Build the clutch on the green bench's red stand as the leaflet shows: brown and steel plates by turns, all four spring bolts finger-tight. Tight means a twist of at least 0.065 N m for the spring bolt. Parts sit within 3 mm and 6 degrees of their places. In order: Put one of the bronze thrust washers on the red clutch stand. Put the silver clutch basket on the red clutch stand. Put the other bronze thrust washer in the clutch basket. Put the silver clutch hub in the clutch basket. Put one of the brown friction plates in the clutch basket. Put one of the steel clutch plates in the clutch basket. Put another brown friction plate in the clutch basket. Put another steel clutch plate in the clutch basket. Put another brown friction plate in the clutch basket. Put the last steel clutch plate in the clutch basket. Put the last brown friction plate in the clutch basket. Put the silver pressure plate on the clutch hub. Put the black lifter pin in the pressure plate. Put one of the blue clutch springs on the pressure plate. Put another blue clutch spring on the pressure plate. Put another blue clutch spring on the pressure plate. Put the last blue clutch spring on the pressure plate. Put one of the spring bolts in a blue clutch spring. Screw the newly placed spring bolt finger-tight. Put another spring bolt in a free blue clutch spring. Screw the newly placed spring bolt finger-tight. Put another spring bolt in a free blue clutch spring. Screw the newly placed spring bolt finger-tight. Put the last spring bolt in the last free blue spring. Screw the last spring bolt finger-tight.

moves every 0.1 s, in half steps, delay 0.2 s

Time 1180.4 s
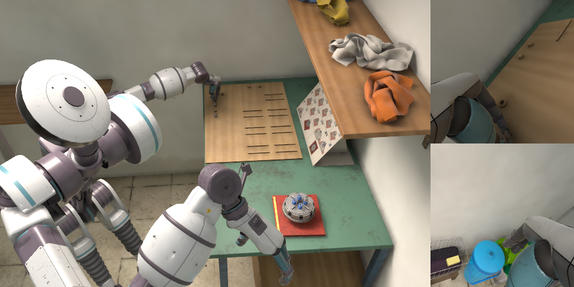C544 R520721378501600500575499434119t521486652i530630654m506630655e425723328 L486827683501600499454500411000t521456653i524427655m509446593e374770600

Lt501494499i501505499m500500496
Lt501493498i501506498m500500496
L500498500t501492498i501508498m500500496
L500494500t501491498m500500496
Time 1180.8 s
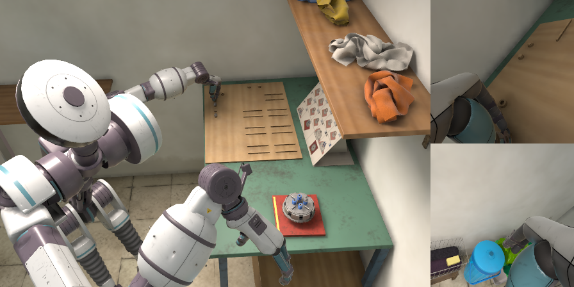C544 R520721378501600500575499434119t521486652i530630654m506630655e425723328 L486827683501600499454500411000t521455653i524428655m509446588e374770600

L500484500
L500474500t501491497i501508497m500500496
L500456500
L500446500i501509497m500500497
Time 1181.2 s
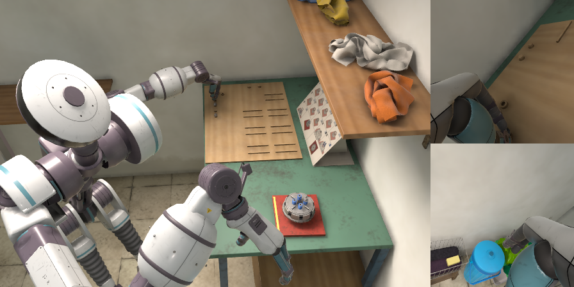C544 R520721378501600500575499434119t521486652i530630654m506630655e425723328 L486825683501600499454500411000t521454653i524429655m509446584e374769600

L502458501m500499498
hold
Lt502491498m500498498
L500502500
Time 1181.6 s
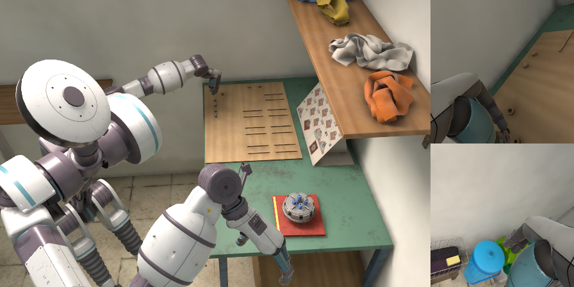C544 R520721378501600500575499434119t521486652i530630654m506630655e425723328 L486816683501600499454500411000t521454653i524429655m509445580e373765601

L501500498
L504498488
L510496476
L521496457501502498500
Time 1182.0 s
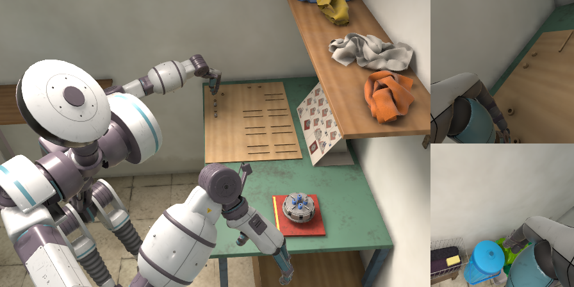C544 R520721378501600500575499434119t521486652i530630654m506630655e425723328 L486816683501600499454499411000t521454653i524429655m509444578e373765601

L527494440500504500500
L536490419500508500500
L543488405502512501500e495500497
L547488398502514501500
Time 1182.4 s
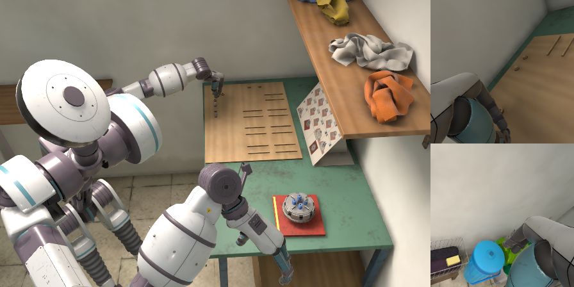C544 R520721378501600500575499434119t521486652i530630654m506630655e425723328 L490815673501600499453500412000t521454653i524429655m509444578e372766600

L548486396502514501500
L549486395500516500500
L549488395500516500500
L547488394500518500500
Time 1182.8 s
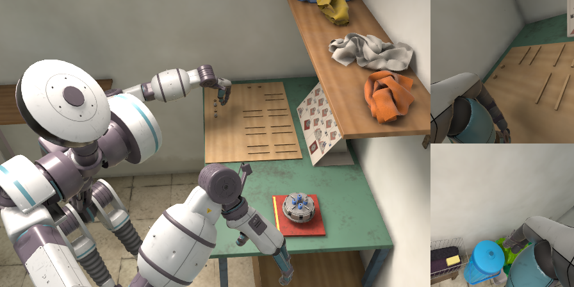C544 R520721378501600500575499434119t521486652i530630654m506630655e425723328 L499812652501600501445502417000t521454653i524429655m509444578e372767600

L547488394500518500500
L547488394500520500500
L548486396502520501500e531500514
L548486396502520501500e536496517
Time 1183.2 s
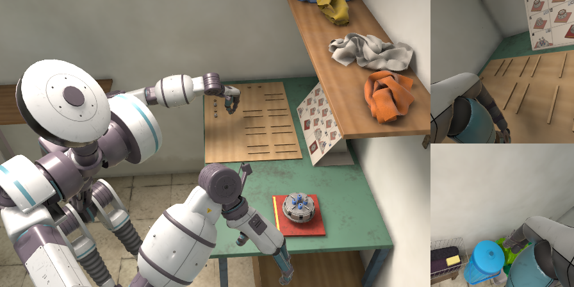C544 R520721378501600500575499434119t521486652i530630654m506630655e425723328 L509810630502600502435503424000t521454653i524429655m509444578e375770600

L548488396502520501500
L549488395500522500500
L547488394500522500500
L550486393500522500500e560500520
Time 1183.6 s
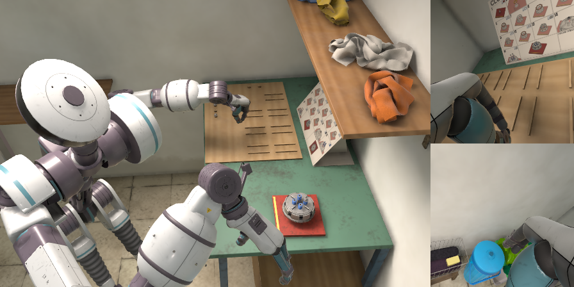C544 R520721378501600500575499434119t521486652i530630654m506630655e425723328 L519807609502600504425504435000t521454653i524429655m509444578e382770603

L549486395502522501500
L548488396502522501500
L547486394502522501500
L547488394502520501500e585498515
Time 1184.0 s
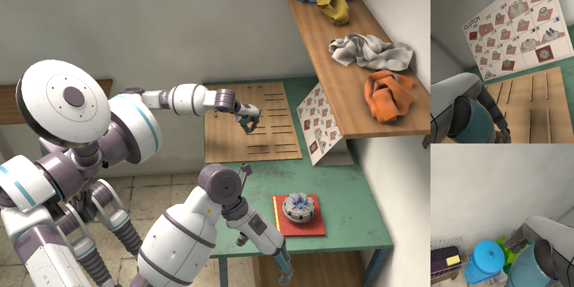C544 R520721378501600500575499434119t521486652i530630654m506630655e425723328 L528804587502600506415505447000t521454653i524429655m509444578e393770606

L547486394502520501500e589494515
L547488394500520500500e594492511
L547486394500522500500t503490497e598492506
L548486396502520501500e606490504
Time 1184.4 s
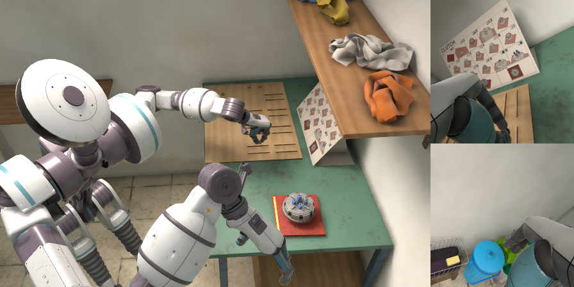C544 R520721378501600500575499434119t521486652i530630654m506630655e425723328 L537802566503600507409506460000t521454653i524429655m509444578e411770609

L549486395502520501500e611488500
L547488394500518500500e613482496
L547486394500518500500e616476491
L547488394502518501500e617472487
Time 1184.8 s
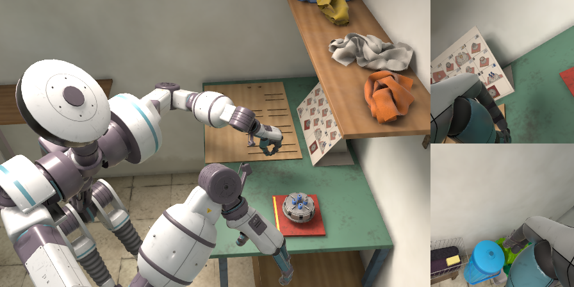C544 R520721378501600500575499434119t521486652i530630654m506630655e425723328 L547799544504600509404506474000t522454653i524429655m509444578e432768610

L547486394501516498500e618464481
L547488394501514498500e621454476
L546488395500514500500e621444471
L545490402500512500500
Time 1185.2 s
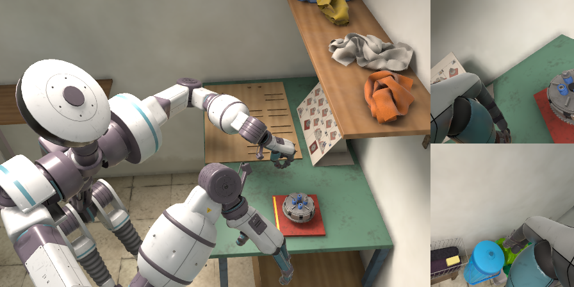C544 R520721378501600500575499434119t521486652i530630654m506630655e425723328 L556797523505599509401506485000t522454653i524429655m509444578e457762608

L538496410500510500500
L534500423
L528504433
L522512449e565430471
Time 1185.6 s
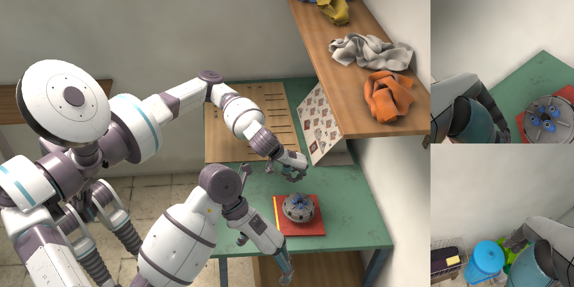C544 R520721378501600500575499434119t521486652i530630654m506630655e425723328 L565795503505599511400506492000t522454653i524429655m509444578e481749601

L517518464
L508520480
L502516492
L500510500
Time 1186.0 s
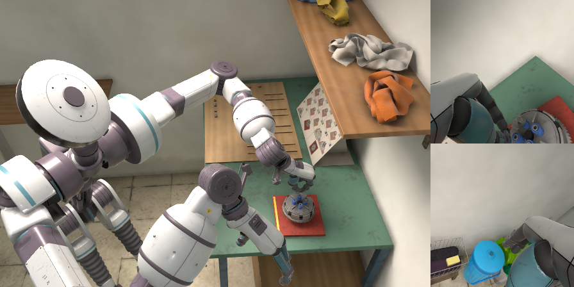C544 R520721378501600500575499434119t521486652i530630654m506630655e425723328 L569798494505599510400506492000t522454653i524429655m509444578e496735594

L499504502
hold
hold
hold
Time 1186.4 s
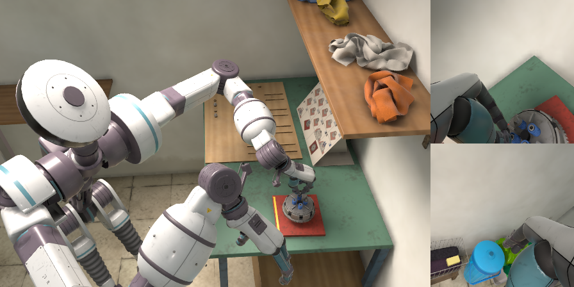C544 R520721378501600500575499434119t521486652i530630654m506630655e425723328 L569800493505599510400506493000t522454653i524429655m509444578e497733594

L499502502494502499500
L500506504485502499500
L498510508485502499500
L500508504
L500508500496500498500
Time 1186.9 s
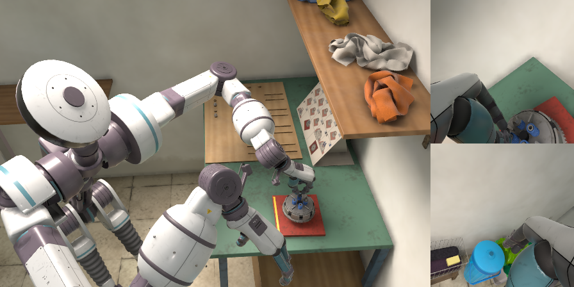C544 R520721378501600500575499434119t521486652i530630654m506630655e425723328 L569800493506600505400506493000t522454653i524429655m509444578e494738595

L501508498498500499500
L499508497
L500506500
L500506500
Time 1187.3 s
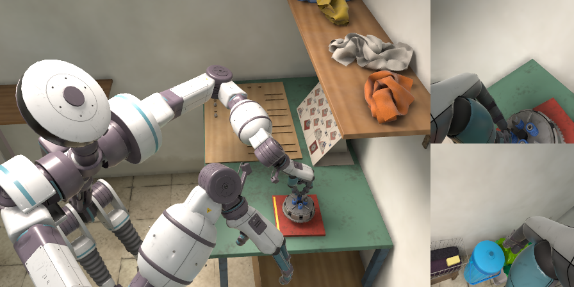C544 R520721378501600500575499434119t521486652i530630654m506630655e425723328 L569802494506600501400507493000t522454653i524429655m509444578e490742597

L500508500
L500506500
L500500500
hold
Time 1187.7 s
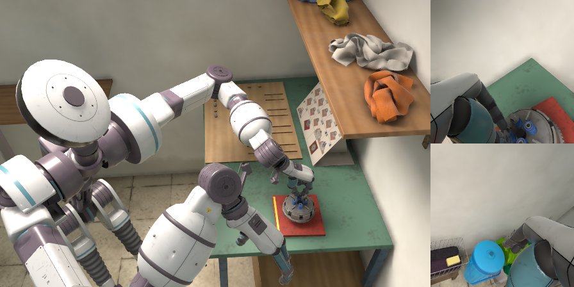C544 R520721378501600500575499434119t521486652i530630654m506630655e425723328 L569803494506600501400506493000t522454653i524428655m509444578e491742597

hold
hold
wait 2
Lt502492498i501508498
Lt501496499i501504499
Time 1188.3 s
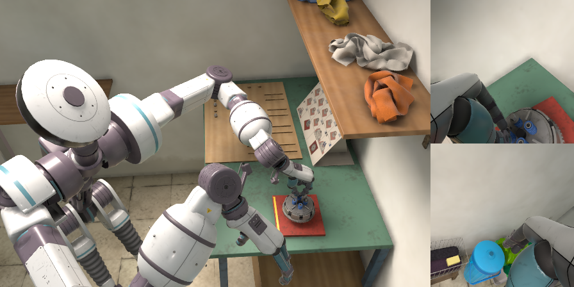C544 R520721378501600500575499434119t521486652i530630654m506630655e425723328 L569803494506600501400506493000t521454653i524428655m509444578e490742597

Lt500501500i500500499
Li500499500
Lt500501500
Li500499500
Lt501502500i500499500
Lt500507500i499494500m500500502
Lt500509500m500504505
Lt500507500i499496500m500501505
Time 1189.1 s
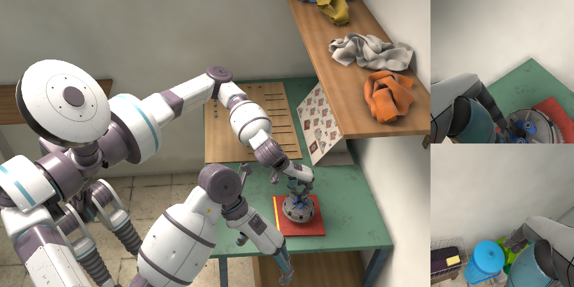C544 R520721378501600500575499434119t521486652i530630654m506630655e425723328 L569803494506600501400506493000t521455653i524426655m509444578e490742597

Lt500502500i500500499m500501508
Li500501500
hold
L503500499501510503500m499500503
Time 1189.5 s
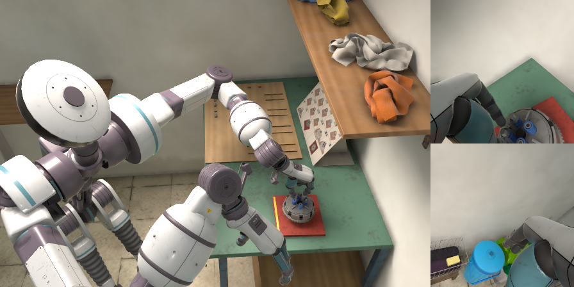C544 R520721378501600500575499434119t521486652i530630654m506630655e425723328 L569803494506600501400506493010t521463653i523421655m509446584e490742597

L504500500499524506500m499500503
L504502502497534510500
L504502505497538510500m500500503
L503500504497528505500
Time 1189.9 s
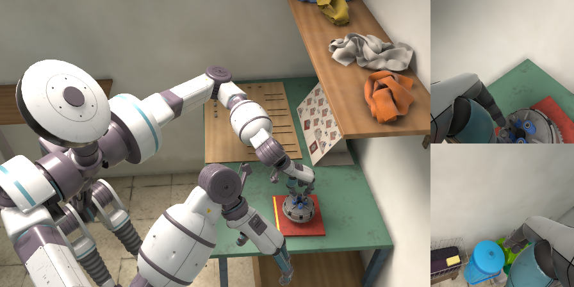C544 R520721378501600500575499434119t521486652i530630654m506630655e425723328 L570803493504600501400504501008t521463653i523421655m508446590e489743598

hold
hold
hold
hold
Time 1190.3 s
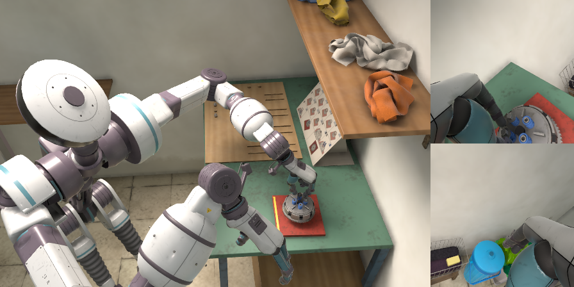C544 R520721378501600500575499434119t521486652i530630654m506630655e425723328 L570803494500600499402501519008t521463653i523421655m508446593e484747600

hold
Lt500497500i500503500
Lt500495500i501506500
Lt500495500i501506500
Lt500495500i501506500
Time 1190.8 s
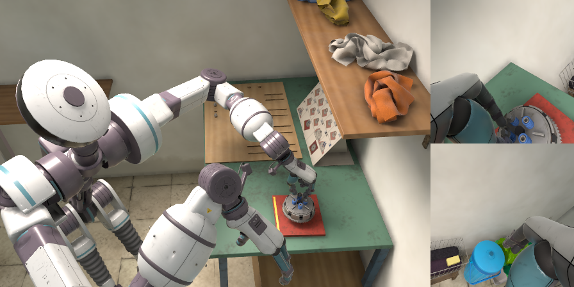C544 R520721378501600500575499434119t521486652i530630654m506630655e425723328 L570803494500600499402501519008t521462653i523422655m508446593e484747600

Lt500495500i500501500
Lt500497499i500504499
Lt501495498i501507497m500500497
Lm500501496
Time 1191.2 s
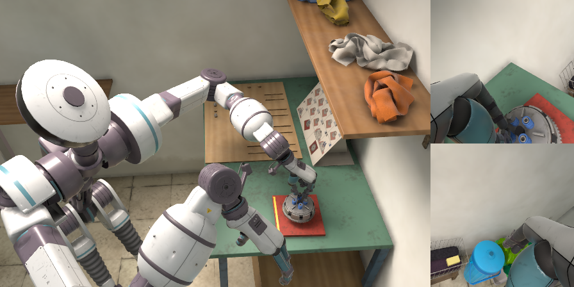C544 R520721378501600500575499434119t521486652i530630654m506630655e425723328 L570803494501600499402501519001t521457654i524427656m508446593e484747600

Lt500494498i501507498
Lt500493499i501507499m500500496
L500500500t500492498m500500496
Lt501491498i501508498m500500496
Lt501490497i501510497m500500496
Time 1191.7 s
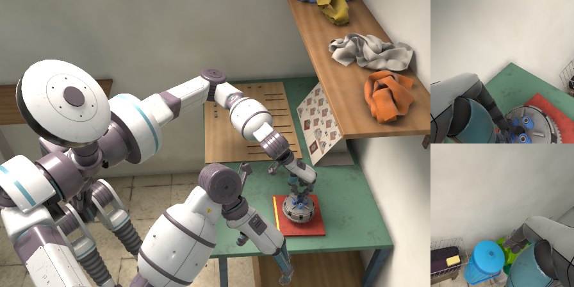C544 R520721378501600500575499434119t521486652i530630654m506630655e425723328 L570803494501600499402501519000t521457653i524429655m508447588e484747600

hold
Lm500500496
hold
Lm500499497
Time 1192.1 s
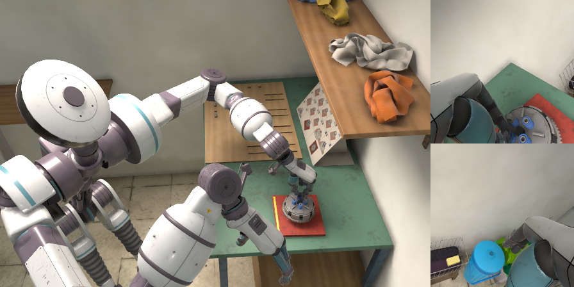C544 R520721378501600500575499434119t521486652i530630654m506630655e425723328 L570803494501600499402501519000t521456653i524430655m509446583e484747600

hold
hold
Li502510497m500499499
hold
hold
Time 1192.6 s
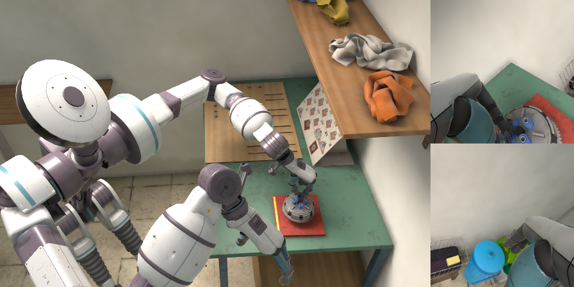C544 R520721378501600500575499434119t521486652i530630654m506630655e425723328 L570803494501600499402501519000t521456653i524430655m509445580e484747600

hold
Lt501493498i501507498m500500501
Lt500502500i501498500m500500502
Lt499505500i500495500m500500503
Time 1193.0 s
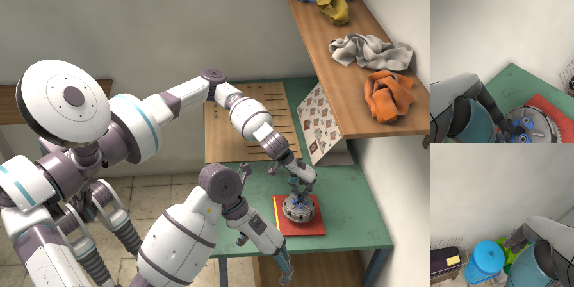C544 R520721378501600500575499434119t521486652i530630654m506630655e425723328 L570803494501600499402501519000t521456653i525430655m509445579e484747600

Lt500504500m500500504
hold
Lt501501500i499499500m500500503
hold
Lt501497499i499504499m500500502
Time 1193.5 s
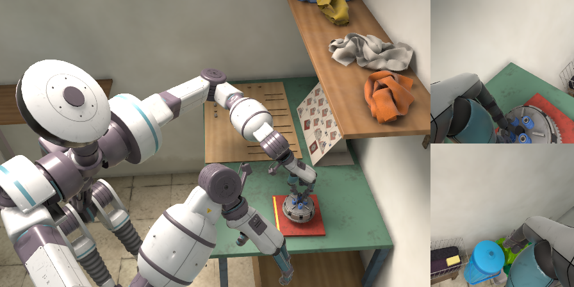C544 R520721378501600500575499434119t521486652i530630654m506630655e425723328 L570803494500600499402501519005t521460653i525425655m509445583e484747600

Lt502491498i501509498
Lt502486498i502514498
Lt499488498i502513497m500500501
Lt499489498i502512497
Lt498488497m500500501
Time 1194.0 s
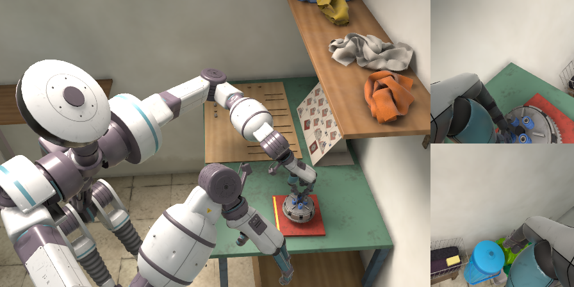C544 R520721378501600500575499434119t521486652i530630654m506630655e425723328 L570803494501600499402501519000t522456653i525430655m509445586e484747600

Li503512496
Lt499487497i504512496m500500501
Lt499486497
Li503512496
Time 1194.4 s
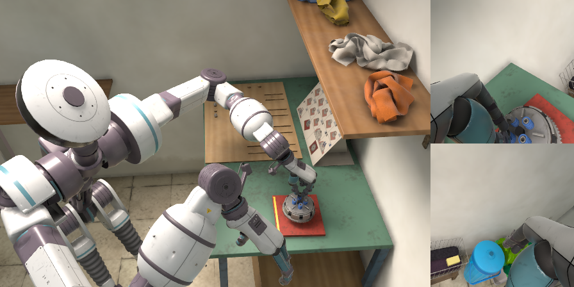C544 R520721378501600500575499434119t521486652i530630654m506630655e425723328 L570803494501600499402501519000t519455653i526431655m508445587e484747600

Lt501486498i502513497
hold
Lt497497500i503502500
Lt495499499i504500499
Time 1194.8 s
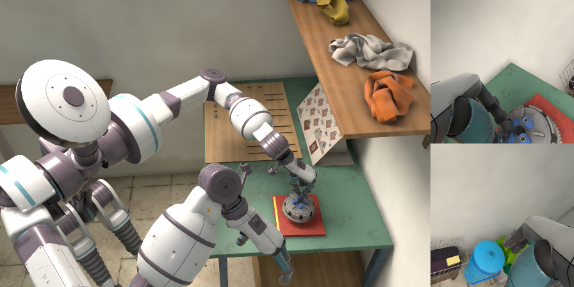C544 R520721378501600500575499434119t521486652i530630654m506630655e425723328 L570803494501600499402501519000t515453654i531433655m508445587e484747600

Lt495500499i505498500
Lt498502499i502496500
Lt504506500i497493500
Lt510508500i491492500
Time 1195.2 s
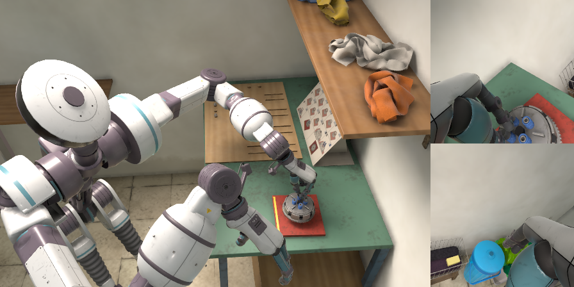C544 R520721378501600500575499434119t521486652i530630654m506630655e425723328 L570803494500600499402501519000t509452653i536435655m508445587e484747600

Lt512507500i489493500
Lt509503500i492497500
Lt505495499i496505499
Lt503489498i500512498
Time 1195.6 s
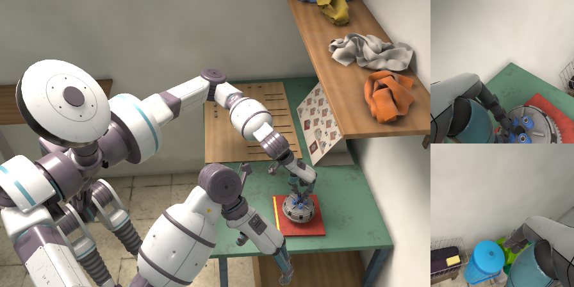C544 R520721378501600500575499434119t521486652i530630654m506630655e425723328 L570803494501600499402501519002t517459653i529427655m508445587e484747600

Lt502487497i501514497
Lt499488497i502512497
hold
Lt498488497i503512496
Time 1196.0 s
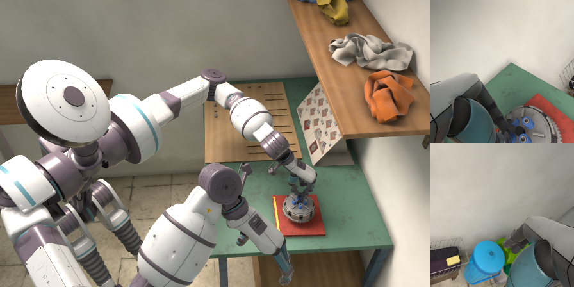C544 R520721378501600500575499434119t521486652i530630654m506630655e425723328 L570803494501600499402501519000t522456653i524430655m508445587e484747600

Lt499487497i504512496
Lt498487497i504512496
Lt499486497i503512496
Lt500486498i502513497
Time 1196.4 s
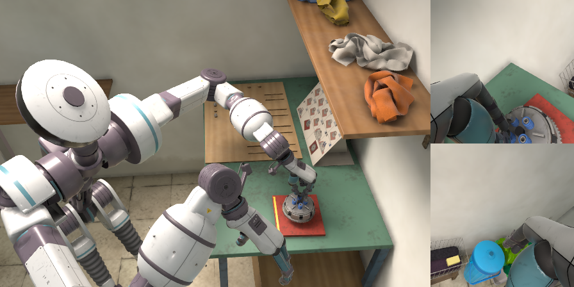C544 R520721378501600500575499434119t521486652i530630654m506630655e425723328 L570803494501600499402501519000t519455653i526431655m508445587e484747600

Lt501486498
Li501512497
Lt496498499i504501499
Lt494500499i505499499
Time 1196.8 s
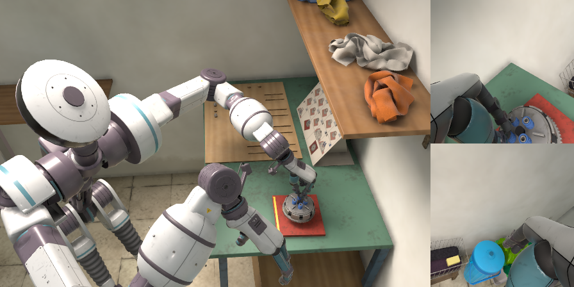C544 R520721378501600500575499434119t521486652i530630654m506630655e425723328 L570803494501600499402501519000t514453654i531434656m508445587e484747600

Lt496502500i504496500
Lt501505500i500492500
Lt508508500i495488501
Lt512508500i490489500
